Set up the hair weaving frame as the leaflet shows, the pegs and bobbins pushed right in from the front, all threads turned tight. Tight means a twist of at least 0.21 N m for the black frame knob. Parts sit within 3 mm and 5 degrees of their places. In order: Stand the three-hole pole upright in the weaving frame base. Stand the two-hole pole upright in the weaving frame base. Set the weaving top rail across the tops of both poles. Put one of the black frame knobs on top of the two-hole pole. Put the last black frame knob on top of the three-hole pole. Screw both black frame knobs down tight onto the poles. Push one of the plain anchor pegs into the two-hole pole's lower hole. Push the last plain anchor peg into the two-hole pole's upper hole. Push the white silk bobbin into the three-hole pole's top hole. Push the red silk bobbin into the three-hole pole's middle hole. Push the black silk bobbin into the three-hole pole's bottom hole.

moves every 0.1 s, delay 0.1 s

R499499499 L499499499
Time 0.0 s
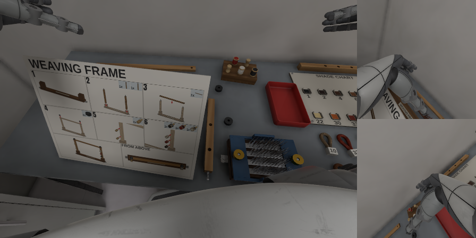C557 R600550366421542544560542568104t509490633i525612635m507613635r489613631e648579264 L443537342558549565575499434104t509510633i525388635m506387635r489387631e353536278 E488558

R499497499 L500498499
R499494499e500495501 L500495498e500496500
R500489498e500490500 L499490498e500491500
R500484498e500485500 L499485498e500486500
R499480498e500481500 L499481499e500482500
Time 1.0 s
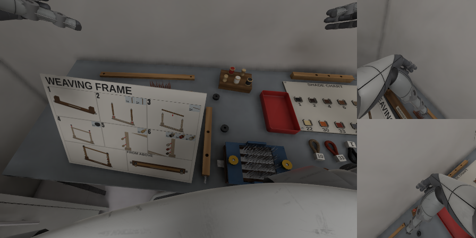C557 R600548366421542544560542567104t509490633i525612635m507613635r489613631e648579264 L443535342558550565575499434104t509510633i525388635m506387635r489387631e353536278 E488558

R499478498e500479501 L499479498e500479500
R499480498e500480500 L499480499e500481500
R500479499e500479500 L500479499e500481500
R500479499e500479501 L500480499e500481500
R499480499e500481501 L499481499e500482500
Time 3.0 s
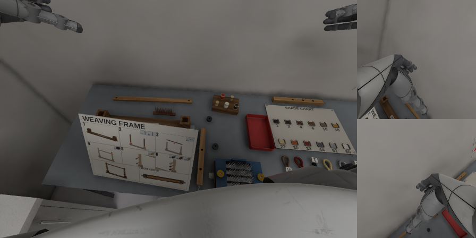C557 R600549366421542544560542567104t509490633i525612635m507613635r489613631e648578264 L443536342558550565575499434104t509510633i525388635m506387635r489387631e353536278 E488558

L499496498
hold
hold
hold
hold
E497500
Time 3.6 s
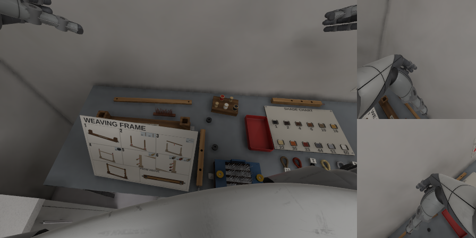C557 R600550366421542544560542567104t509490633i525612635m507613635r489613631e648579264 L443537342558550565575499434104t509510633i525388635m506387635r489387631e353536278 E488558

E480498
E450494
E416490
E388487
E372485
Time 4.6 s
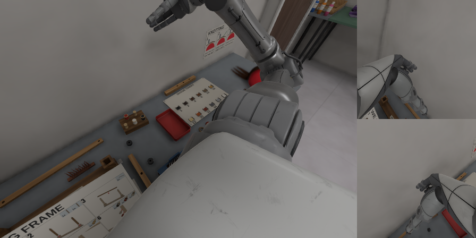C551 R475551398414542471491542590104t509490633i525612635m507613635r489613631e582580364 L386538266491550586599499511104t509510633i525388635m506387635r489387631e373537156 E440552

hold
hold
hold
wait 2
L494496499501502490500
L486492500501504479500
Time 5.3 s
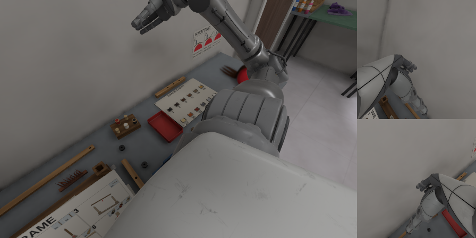C551 R468551396415542468487542590104t509490633i525612635m507613635r489613631e577580368 L385538261487550586599499516104t509510633i525388635m506387635r489387631e376537150 E438552

L480490499502505473500
L478491499503505471500
L478493500503506471500
L479494501502506471500
L480494501502505470500
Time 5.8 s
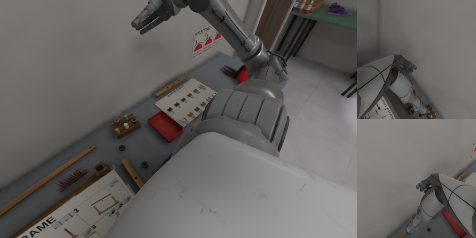C551 R468551396415542468487542590104t509490633i525612635m507613635r489613631e577580368 L376534262519546587587452506104t509510633i525388635m506387635r489387631e378543147 E438552

L480495501503505470500
L481495501503504470500
L482496500503503471500
L483497500503502471500
L484498500502500470500
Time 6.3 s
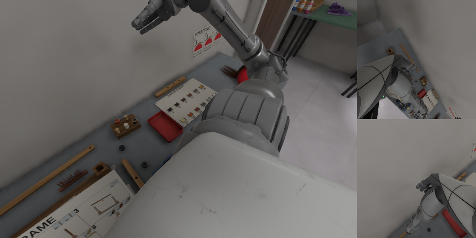C551 R468551396415542468487542590104t509490633i525612635m507613635r489613631e577580368 L366530263547523585547412498104t509510633i525388635m506387635r489387631e374551156 E438552

L485498501502498470500
L487498500502495470500
L490499499502492471500
L492499498501490472500
L495500498501488472500
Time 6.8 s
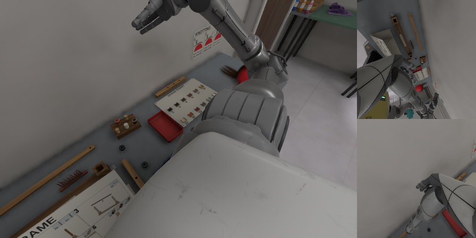C551 R468551396415542468487542590104t509490633i525612635m507613635r489613631e577580367 L358528263546493588492400496104t509510633i525388635m506387635r489387631e372559162 E438552

L498501498500485473500
L499502498499484474500e507515489
L499502498499484474500
L499502499500484474500
L499503499501484474500
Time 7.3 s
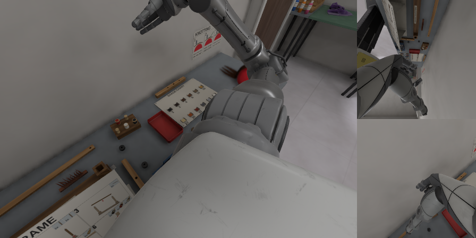C551 R468551396415542468487542590104t509490633i525612635m507613635r489613631e577580368 L354529264512478597446417488104t509510633i525388635m506387635r489387631e376567157 E438552

L499503499501484474500
L499503500502485474500
L499503500503486474500
L499503500503486474500
L499503501504486474500
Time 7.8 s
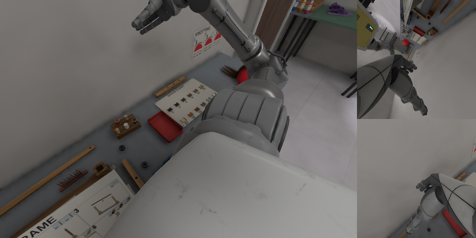C551 R468551396415542468487542590104t509490633i525612635m507613635r489613631e577580368 L352530265472481594419452466104t509510633i525388635m506387635r489387631e381572148 E438552

L498503501505486473500
L498504501505486473500
L498504501506487474500
L497506500507486475500
L496507500508486475500
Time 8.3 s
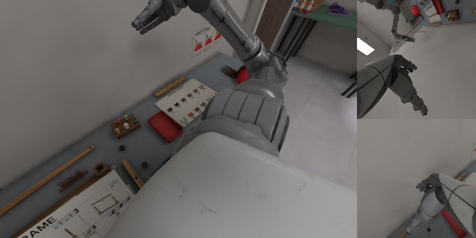C551 R468551396415542468487542590104t509490633i525612635m507613635r489613631e577580368 L349533265442497581419499442104t509510633i525388635m506387635r489387631e385572141 E438552

L496508500509486475500
L496509500510485475500
L496510500511485476500
L495512499511485476500
L494514497512485477500
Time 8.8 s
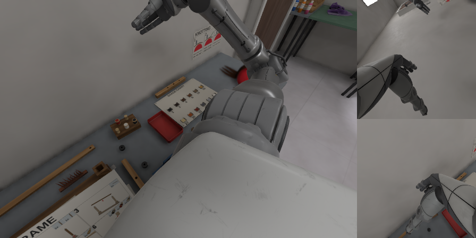C551 R468551396415542468487542590104t509490633i525612635m507613635r489613631e577580368 L345539265425517564448543427104t509510633i525388635m506387635r489387631e387559133 E438552

L493517496513484477500
L493521494513483477500
L493523492514483478500
L495527490516484479500e496522508
L496531486517483479500
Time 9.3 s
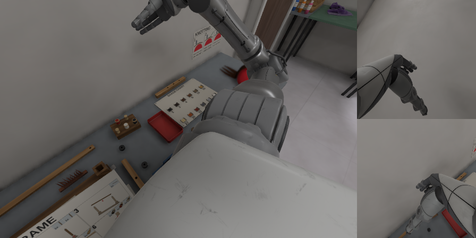C551 R468551396415542468487542590104t509490633i525612635m507613635r489613631e577580368 L341551263421539547496574433104t509510633i525388635m506387635r489387631e386555134 E438552

L497536481518483479500
L498540478518483480500
L498536480516485483500
L499528484513489487500e507525501
L500516491507494493500e504512500
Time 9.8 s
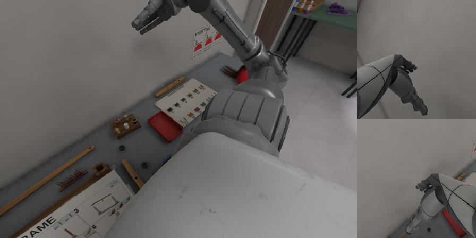C551 R468551396415542468487542590104t509490633i525612635m507613635r489613631e577580368 L339569254426554540540583462104t509510633i525388635m506387635r489387631e389573136 E438552

Le501506501
L500500499
hold
hold
hold
L502499498
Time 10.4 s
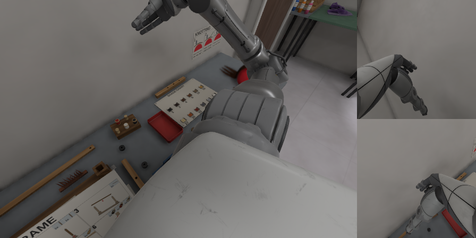C551 R468551396415542468487542590104t509490633i525612635m507613635r489613631e577580368 L338575251428557539550582472104t509510633i525388635m506387635r489387631e390576136 E438552

L502498498
hold
hold
hold
B500499500
B499495499
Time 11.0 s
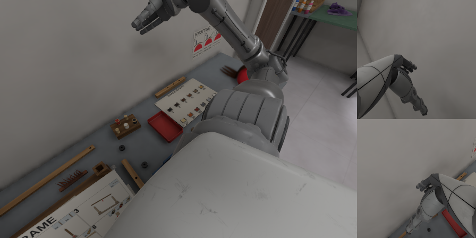C551 R468551396415542468487542590104t509490633i525612635m507613635r489613631e577580368 L339575251428557539550582472104t509510633i525388635m506387635r489387631e390576136 E438552

B498489498
B497483497
L503498502500500500500 B496478495
B495473494
B494467493
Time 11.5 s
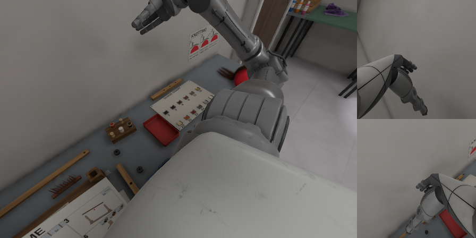C551 R468551396415542468487542590104t509490633i525612635m507613635r489613631e576580367 L339575251428557540550582472104t509510633i525388635m506387635r489387631e390576134 E438552

B493462493
L502499500 B492458492
B491454490
B490449489
B490445489
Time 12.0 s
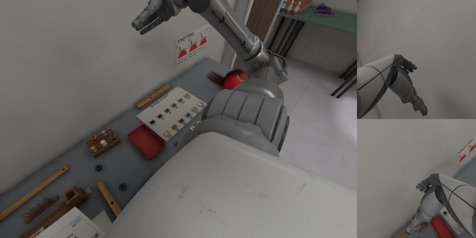C551 R468551396415542468487542590104t509490633i525612635m507613635r489613631e575580366 L339575251428557540550582472104t509510633i525388635m506387635r489387631e389576133 E438552

B489441488
B488439487
B488436487
B488434487
B487432486
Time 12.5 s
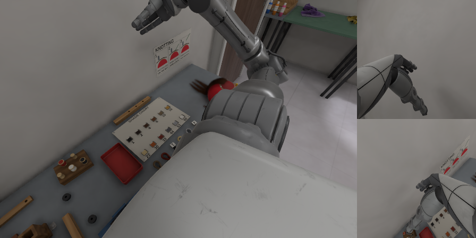C551 R468551396415542468487542590104t509490633i525612635m507613635r489613631e574580365 L339575251428557540550582472104t509510633i525388635m506387635r489387631e388576132 E438552

B486430486
B486429486
B487429485
B487429485
B486429485
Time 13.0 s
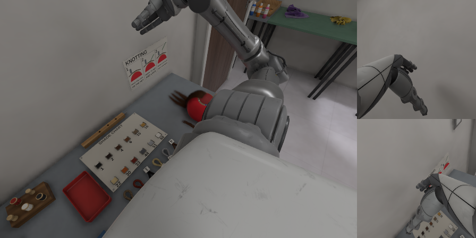C551 R468551396415542468487542590104t509490633i525612635m507613635r489613631e573580365 L339575251428557539550582472104t509510633i525388635m506387635r489387631e388576132 E438552

B486430486
B487432486
B487433486
B488435487
B488438488
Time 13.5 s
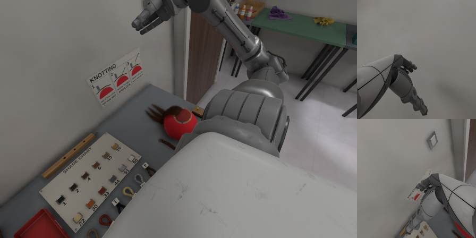C551 R468551396415542468487542590104t509490633i525612635m507613635r489613631e574580365 L339575250428557539550582472104t509510633i525388635m506387635r489387631e388576132 E438552

B489442488
B490445488
B490448489
B491452490
B492456491
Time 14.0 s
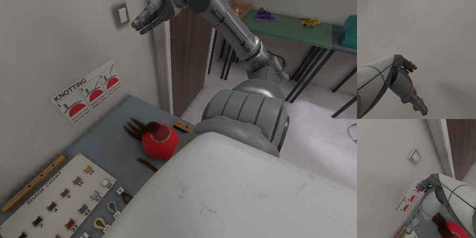C551 R468551396415542468487542590104t509490633i525612635m507613635r489613631e575580365 L339575250428557539550582472104t509510633i525388635m506387635r489387631e389576133 E438552

B493461492
B494467494
B495472495
B496477495
B497482496
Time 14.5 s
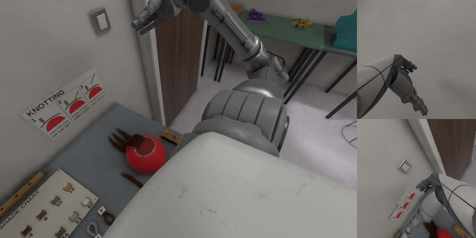C551 R468551396415542468487542590104t509490633i525612635m507613635r489613631e575580366 L338575250428557539550582472104t509510633i525388635m506387635r489387631e389576134 E438552

B498488498
B498494499
hold
hold
hold
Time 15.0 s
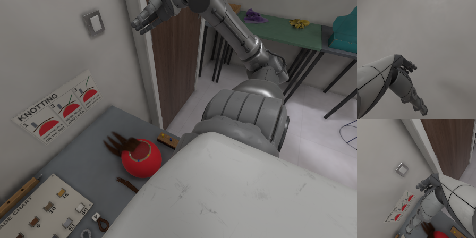C551 R468551396415542468487542590104t509490633i525612635m507613635r489613631e576580367 L338575250428557539550582472104t509510633i525388635m506387635r489387631e390576135 E438552

hold
hold
hold
hold
hold
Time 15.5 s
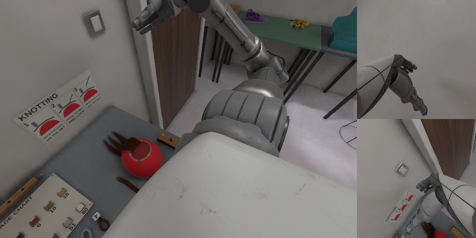C551 R468551396415542468487542590104t509490633i525612635m507613635r489613631e577580367 L339575251428557539550582472104t509510633i525388635m506387635r489387631e390576135 E438552

hold
hold
E506499
E523498
E549495
E579492
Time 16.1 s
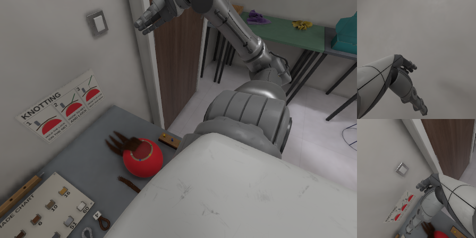C551 R470551397415542469488542590104t509490633i525612635m507613635r489613631e579580367 L339575253429557540550582472104t509510633i525388635m506387635r489387631e389576137 E439552

E607489
E631486
E650484
E661483
E665483
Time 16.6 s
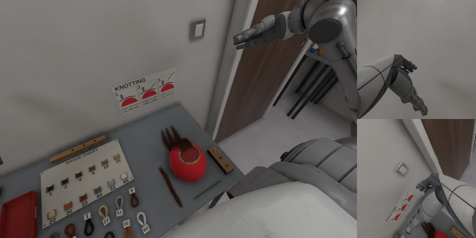C547 R563552385412542522540542581104t509490633i525612635m507613635r489613631e636580300 L374576339463557573526582449104t509510633i525388635m506387635r489387631e351577215 E473548

E660483
E649484
E630486
E606489
E576492
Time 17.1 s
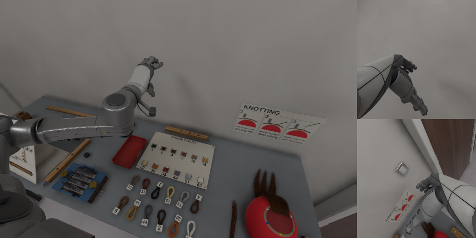C542 R652553287458542580587542524104t509490633i525612635m507613635r489613631e637582175 L491577398530557576479582447104t509510633i525388635m506387635r489387631e383578332 E521543

E545495
hold
hold
hold
hold
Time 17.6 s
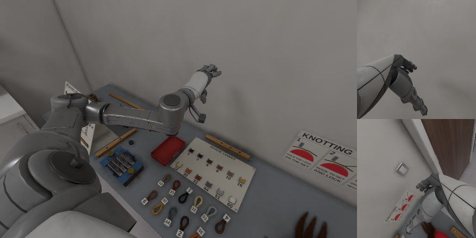C541 R660553244481542589591542500104t509490633i525612635m507613635r489613631e615582141 L534577394550557565465582454104t509510633i525388635m506387635r489387631e413578360 E536542

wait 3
Lr500502500
Lr499521500
Li501500500r499555485
Lr500562458
Lr501542445
Lr502514459
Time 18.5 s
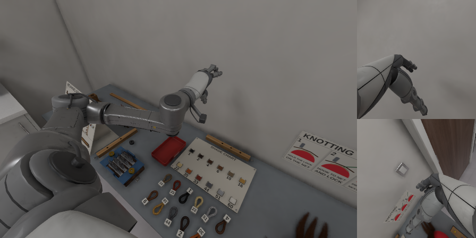C541 R660553244481542589591542500104t509490633i525612635m507613635r489613631e615582140 L535577393550557565465582454104t509510633i526388635m506387635r488443613e413578360 E537542

hold
Lr501499494
L500502500t501496501i500502501m500502500
L504514501499500501500t501493501i500506501m500505500
L508529502497500502500t501491500i500509500m500508500
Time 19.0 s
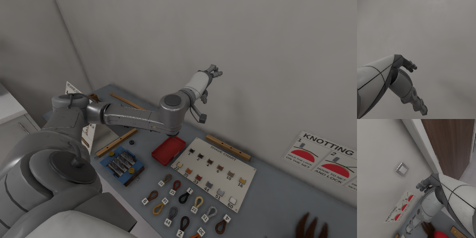C541 R660553244481542589591542500104t509490633i525612635m507613635r489613631e615582140 L535577394550557565465582454104t509509633i526388635m506388635r490456571e413579360 E537542

L513543503495500503500t502490500i500508499m500510500e514521499
L516551503494500504500t502490500i500505498m500511500
L519555502493500505500t502490500i500505499m500511500
L520555501492499506500t502490500i500507500m500511500e525526498
L520554501491499507500t502490500i500510500m500510500e526520500
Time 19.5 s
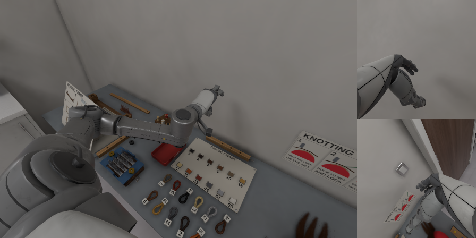C541 R660553244481542589591542499104t509490633i525612635m507613635r489613631e615582140 L541598395546565560461576448078t511495634i526400635m506402635r490456571e421591358 E537542

L521554501489499508500t502490500i500510500m500510500e527518500
L521554501488499508500t502490500i500511500m500510500e529516500
L521554501488500508500t501491500i500510500m500511500e529514500
L522553502488501509500t500497500i500511500m500505500e531511501
L523552502486502510500t500498500i500505500m500505500e534508502
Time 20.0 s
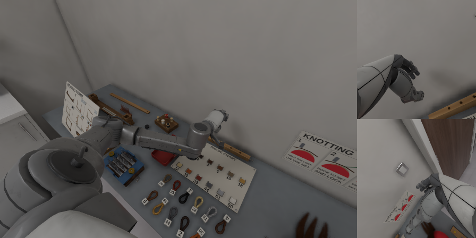C541 R659553244481542589591542499104t509490633i525612635m507613635r489613631e615582140 L554633395533583545451556433043t514478634i526417635m506420635r490456571e436601358 E537542

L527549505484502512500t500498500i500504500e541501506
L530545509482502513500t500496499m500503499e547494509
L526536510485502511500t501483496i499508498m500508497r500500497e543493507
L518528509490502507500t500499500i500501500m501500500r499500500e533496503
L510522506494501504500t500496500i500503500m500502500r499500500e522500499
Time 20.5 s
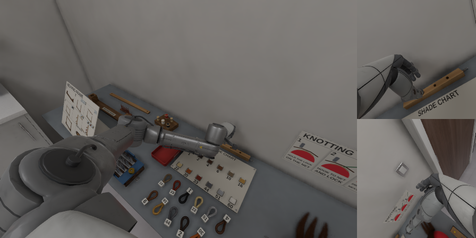C541 R659553244481542589591542499104t509490633i525612635m507613635r489613631e615582140 L567658397516596521440527424032t515473633i525425635m506426635r490456571e458602360 E537542

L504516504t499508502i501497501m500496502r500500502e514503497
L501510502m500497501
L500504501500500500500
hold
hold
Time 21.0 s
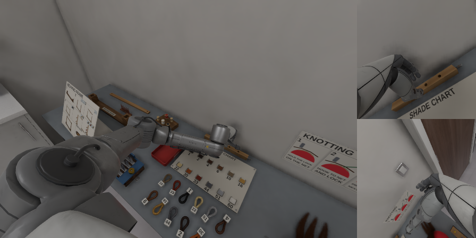C541 R659553244481542589591542500104t509490633i525612635m507613635r489613631e615582140 L572668399511599513438517423032t515473634i526426635m507425635r489456571e465603359 E537542

hold
L489499507
L479499515
L473500519
L473500519
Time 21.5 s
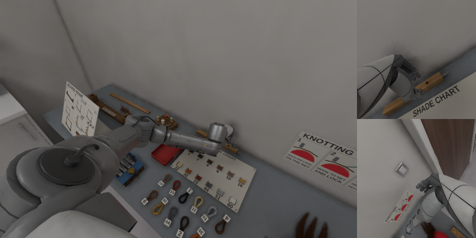C541 R659553244481542589591542500104t509490633i525612635m507613635r489613631e614582140 L568668403510599514438517423033t515474634i526426635m507425635r489456572e461602360 E536542

L476499517
L481499513e489493504
L490499507
L496499503
hold
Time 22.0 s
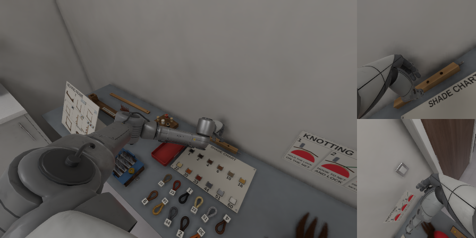C541 R659553244481542589591542500104t509490633i525612635m507613635r489613631e615582140 L558668410511598514438517423033t515474634i526426635m507425635r489456572e454599361 E537542

hold
L494499491501500499500
L489499483502500498500
L487500481
L489499484502500499500
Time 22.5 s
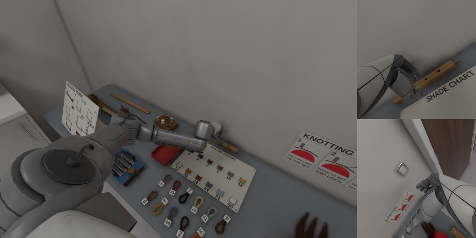C541 R659553244481542589591542500104t509490633i525612635m507613635r489613631e615582140 L555668406512598515438520424033t515474634i526425635m507425635r489456572e450601360 E536542

L494499490
L497500497
L499500500
hold
Li500499500
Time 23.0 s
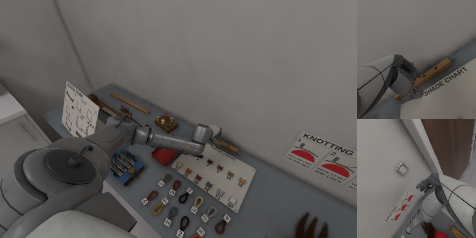C541 R659553244481542589591542500104t509490633i525612635m507613635r489613631e615582140 L553669403513598517438521424033t515474634i526425635m507425635r489456572e446603359 E537542

Lt499504501i499494502m500504498
Lt498515502i497482503m499518485
Lt496526501i496473501m499525467
Lt496529498i495471497m500520458
Lt497521497i494481496m501508465
Li495491497m501502484
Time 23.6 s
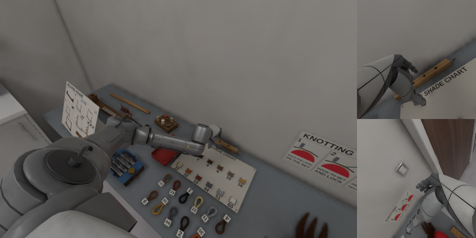C541 R659553244481542589591542500104t509490633i525612635m507613635r489613631e615582140 L553669403513598517438521424054t511494636i523401638m505448609r489456572e446603359 E537542

Li497498499m500502493
Lm500501496
Lm500500496
Lt500497500i499506501
Lt501494500i500509501
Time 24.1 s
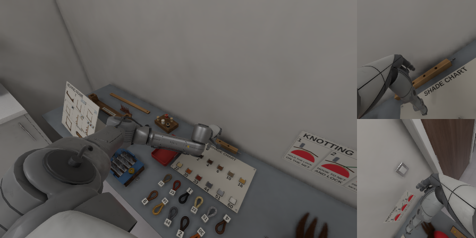C541 R659553244481542589591542500104t509490633i525612635m507613635r489613631e615582140 L553669403513598517438521424073t509510633i517388634m506453581r489456572e446603359 E537542

Lt502492501i500511501
L499499500t502491500i500510500
Lt502490500i500510500
Lt502489500i500510500
Lt502490500i500510500
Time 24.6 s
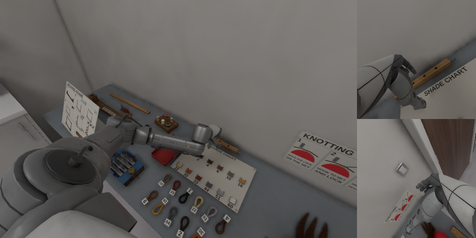C541 R659553244481542589591542500104t509490633i525612635m507613635r489613631e615582140 L553668403513598517438521424052t511497634i516404635m507453580r489456572e446603359 E537542

Lt502490500i500510500
Lt502489500i500510500
Lt502490500i500511500
Lt502492500i500505500
Lt501493501i500504500
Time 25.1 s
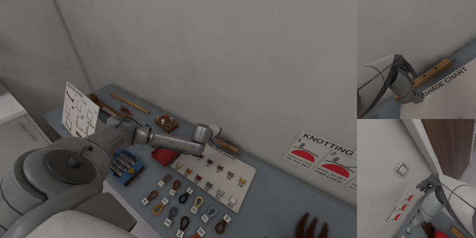C541 R659553244481542589591542500104t509490633i525612635m507613635r489613631e615582140 L553668403513598517438521424028t513481634i517421636m507453580r489456572e446603359 E537542

Lt500496499i501509498m500500499r500500499
Lt500502500i500501500m500500501r500501500
Lt500501500i499499500m500500501
L500500500t500493499i500504499m500499500
L500500501t502477495i503521494m500500497r500500497
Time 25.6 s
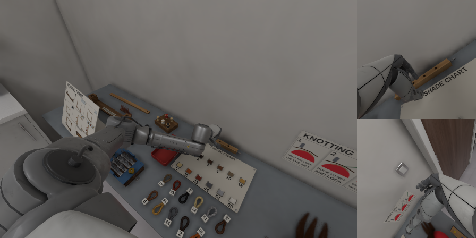C541 R659553244481542589591542500104t509490633i525612635m507613635r489613631e615582140 L553668403513598517438521424021t514477634i517425635m507453580r489457571e446603359 E537542

L500499502t500500501i500499501m500501500r500499500
L500499502m500500501
L501499502t498511502
L501500502i499496500
L501500503
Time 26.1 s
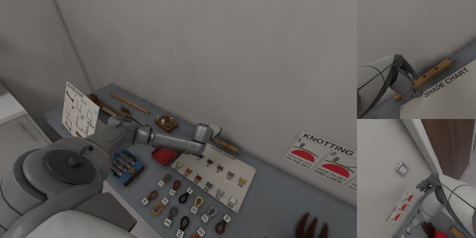C541 R659553244481542589591542500104t509490633i525612635m507613635r489613631e615582140 L554669404513598516438521424017t515473634i517426636m507453580r489456571e447603359 E537542

L501499503
L502499504
L502500504
L502500504
L502500504
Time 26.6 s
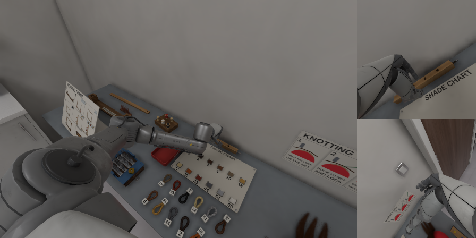C541 R659553244481542589591542500104t509490633i525612635m507613635r489613631e615582140 L555669406513598517438521424019t515474634i517425635m507453580r489456571e449603359 E537542

L502500504
L502500504
L502499504e506497502
L502499503e506497503
L502499504
